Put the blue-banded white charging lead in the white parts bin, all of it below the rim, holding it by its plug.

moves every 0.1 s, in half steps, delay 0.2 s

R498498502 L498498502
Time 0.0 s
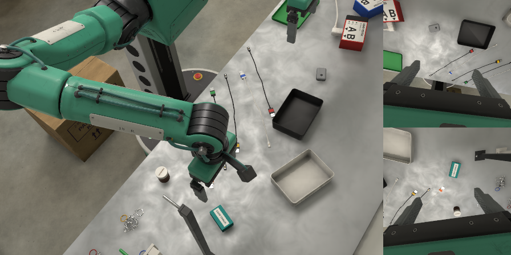C558 R485692338499600500444500417110e396614360 L544679436500600500444500417110e581636521

hold
R496498501500502500500
R490496500500504500500 L501498504
R484496499500508498500
R477498498502510498500
R471500497502512498500
R467502496502514500500
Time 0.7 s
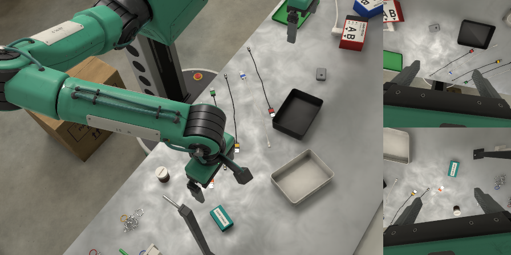C558 R482692337500600501441501419110e393616360 L544679436500600500444500417110e581636521

R465502496502516500500
R461504497504520497500e464516504
R457508500506522497500
R456512504508522497500
R459516507508522497500
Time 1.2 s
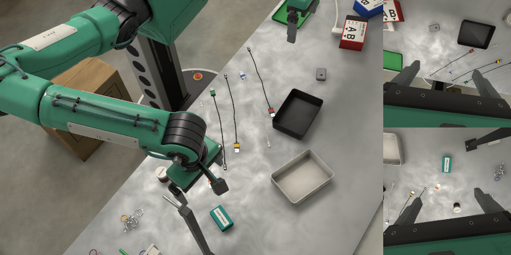C558 R474693335502600503431503428110e385620360 L544679436500600500444500417110e581636521

R461520511509522496500
R464526515511522496500
R471530521511522496500e461556499
R479532528513522496500e467564496
R486534533514520498500e473568495
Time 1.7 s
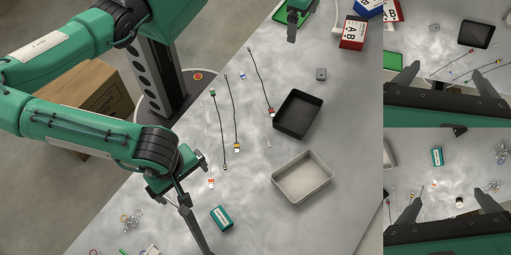C558 R463699337508599511417513446110e370634361 L544679436500600500444500417110e581636521

R495536540516518497500e480576491
R505536548518516497500e486580490
R515536552516514497500e494580489
R525534559516512497500e505586485
R534530565516508497500
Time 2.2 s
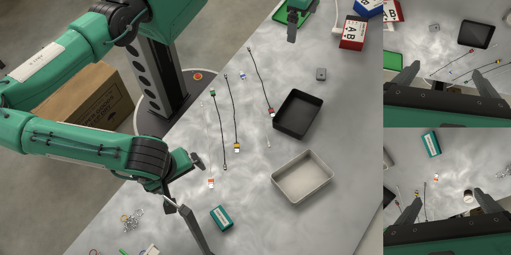C558 R461708346514597522410521462110e365649360 L544679436500600500444500417110e581636521

R543524569516504499500e531590478 Le499500496
R548520573514502499500e544584476
R557510577512500500500e554576474
R555508582509498503500e562568475
R555500582506494501500e571556475
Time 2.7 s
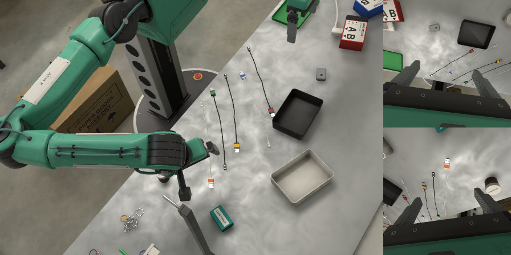C558 R472716364517592535408527472110e372673355 L544679436500600500444500417110e581637521

R553494582504492501500e577544476
R551490582501492504500e583532475
R547486579499492504500e589520478
R544484577494490503500e586512479
R538482574492490503500e588504482
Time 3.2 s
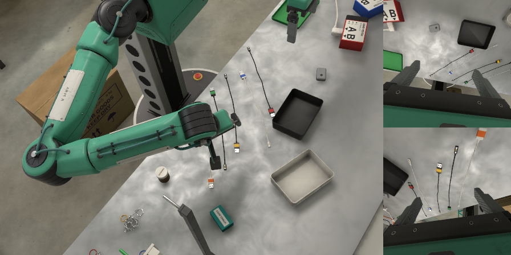C558 R487716385512591539409525468110e393683348 L544679436500600500444500417110e581636521

R531480570491490504500e587490484
R526480564489490504500e585480487
R521482559487490504500e584476491
R516482556484492503500e578474494
R513484549482492503500e575468497
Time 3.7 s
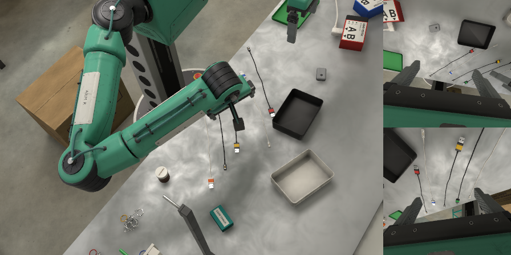C558 R495712401506594533411520459110e411681345 L544679436500600500444500417110e581637521

R510486543482494503500e571466499
R507486537482494501500e559462500
R504488532484496501500e551458503
R503488526484496501500e547464504
R500490520484496501500e541468505
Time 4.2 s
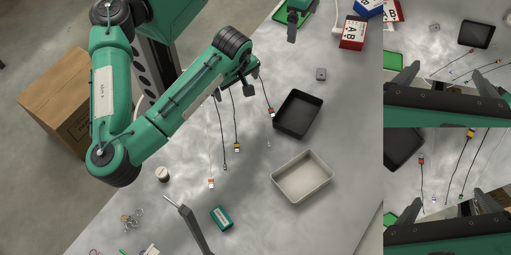C558 R499708414501599516414509450110e432670344 L544679436500600500444500417110e581636521

R499492516486496501500e536470506
R501492514488498500500e530470507 Le500498500
R498494513490500500500e526476508
R497494509492500499500e519482507
R499494506494498501500e513486502
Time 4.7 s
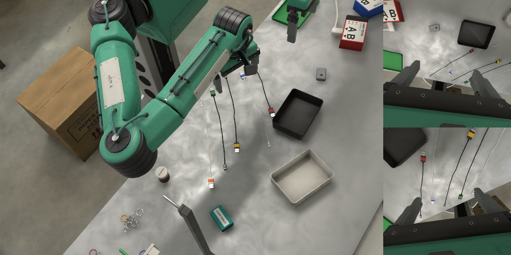C558 R499707418500600505415503447110e440663345 L544679436500600500444500417110e581636521

hold
hold
hold
R498498502
L498498502
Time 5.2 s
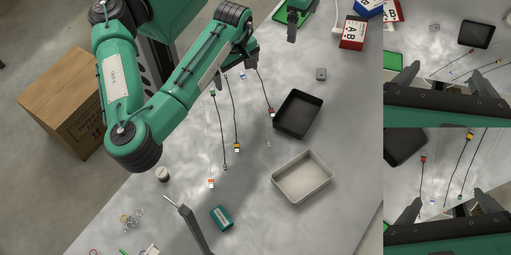C558 R499706419500600500415500447110e443660346 L544679436500600500444500417110e581636521

hold
R497498505
hold
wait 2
R502502512500502498460 L504498509
R504508522500504498460 L509498517
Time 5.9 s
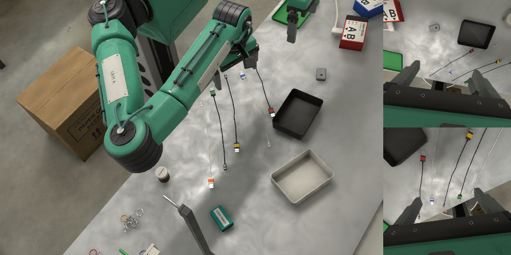C558 R499706419500600500415500447110e443660346 L544679436500600500444500417110e581636521

R507520539498506500460 L515498526
R512530557498508500460 L518500533
R517540574500510500474 L521500539
R519548582500512500500 L525498540
R516556578500512500500 L526498542
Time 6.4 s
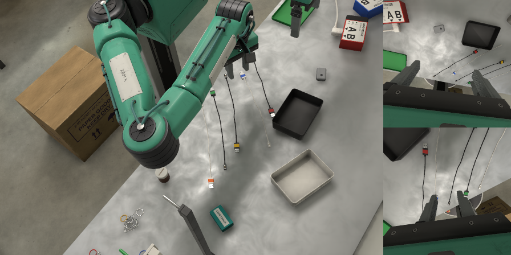C558 R502712430500600500412500452036e457663350 L548679443500600500444500417110e583637528

R512560569500512500500 L524498542
R509560549502508498500 L521498537
R506554533502506498500 L518498533
R501542516 L515500526
R499528504500502500500e503512504 L509500519
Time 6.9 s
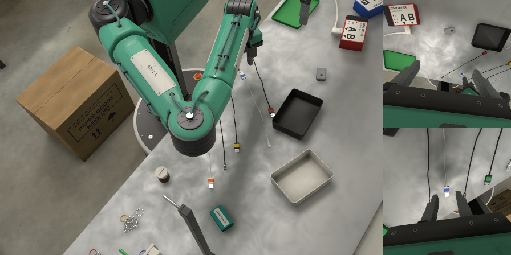C558 R505726445500600500409500460036e472671358 L555679452500600499444500417110e585639537

R498514500 L504498509
hold
hold
hold
hold
L498498502
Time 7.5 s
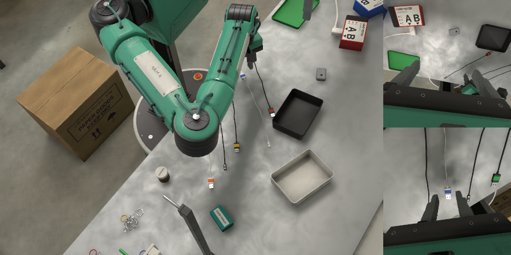C558 R506732447500600500408500461036e474674360 L557679455500600500444500417110e585640542

hold
R500498498
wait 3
R495512505500506500500
R492526510500512500500
R492536510500512500500 L498500500
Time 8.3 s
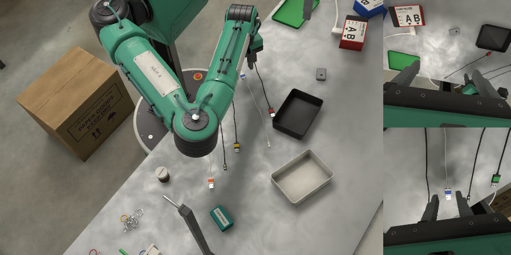C558 R506732446500600500408500461036e474674360 L557679455500600500444500417110e585640542

R495538507502510500500
R497532505502506500500
R498524502
R498512500
hold
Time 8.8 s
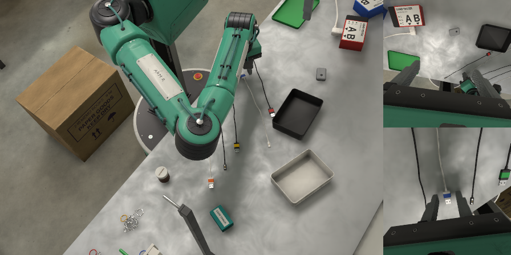C558 R505741448500600500405500469036e474681361 L557679455500600500444500417110e586640542

hold
R498498500500500500464 L498498500
hold
hold
hold
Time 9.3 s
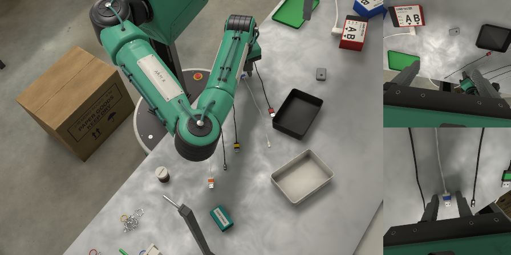C558 R505742448500600500405500469021e474682361 L557679455500600500444500417110e586640542

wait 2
R498490500498500498500
R498478498
R499460496
R501444492
R502424487
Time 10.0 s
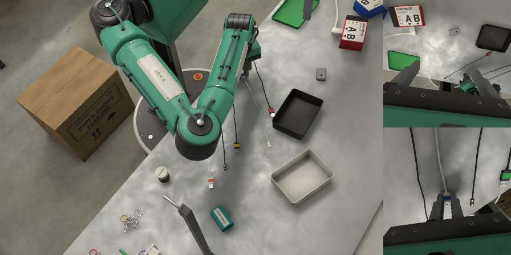C558 R504740448500600499405500469014e474680361 L557679455500600500444500417110e586640542

R503408481e487440486
R507398470500502500500e476430480
R509394460500506500500
R511398447500508502500
R515402436500508502500
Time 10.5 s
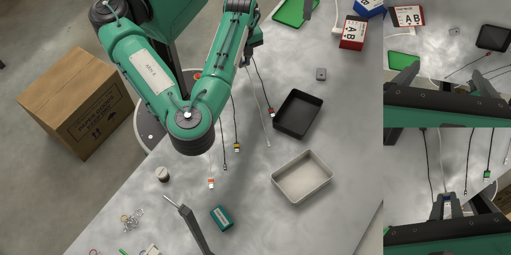C558 R506719443501600500405501470014e471667357 L557679455500600500444500417110e586640542

R519410423500510500500
R523418413498512500500
R526422406498512500500
R526426406498514500500e446466483
R525426410498516500500e447448489
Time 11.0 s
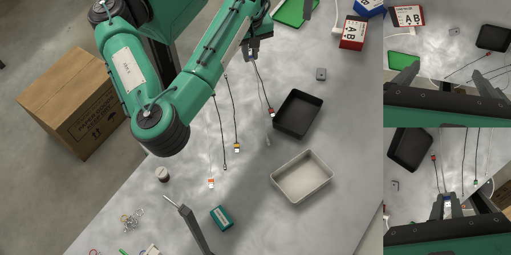C558 R511695425500600500402500478014e457654351 L557679455500600500444500417110e586640542

R523426415500518498500e457450496
R523430415500518498500e461454499
R525438410498520500500e468456502
R526448408498524500500e478466504
R528458406498526500500e481466506
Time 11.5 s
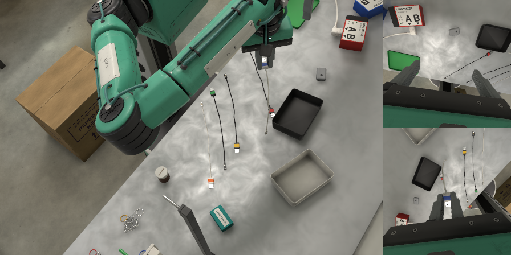C558 R517676400500600500400500492014e444643349 L557679455500600500444500417110e586640542

R525474404498524498500e484476503
R524486406498522498500e490492500
R520498419500518498500
R517502436500514500500
R513502457498508500500
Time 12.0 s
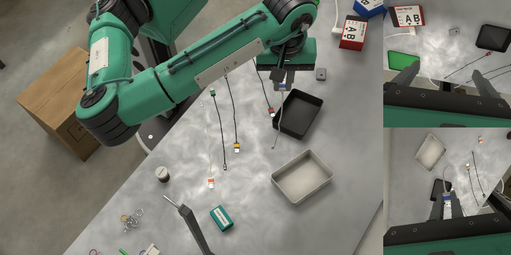C558 R524667375500600500401500514014e438635349 L557679455500600500444500417110e586640542

R508500474498506500500
hold
hold
R498498502
hold
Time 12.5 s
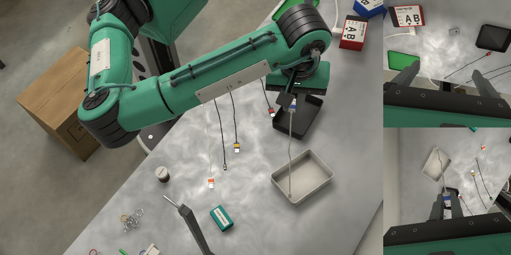C558 R527667364500600500402500522014e439637349 L557679455500600500444500417110e586640542

hold
hold
R499498504
hold
hold
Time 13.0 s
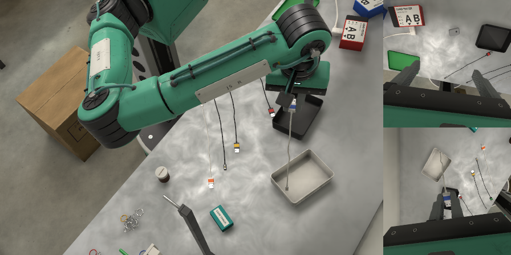C558 R527667364500600500402500522014e439637349 L557679455500600500444500417110e586640542

hold
hold
hold
hold
hold
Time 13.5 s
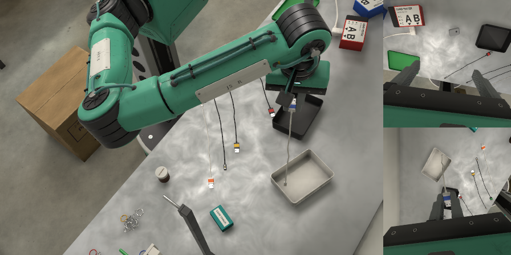C558 R527667364500600500402500522014e439637349 L557679455500600500444500417110e586640542

hold
hold
hold
hold
hold
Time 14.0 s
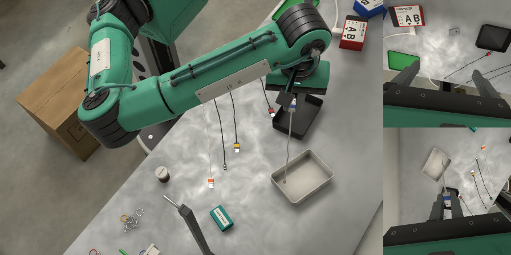C558 R527667364500600500402500522014e439637349 L557679455500600500444500417110e586640542

hold
hold
hold
hold
hold
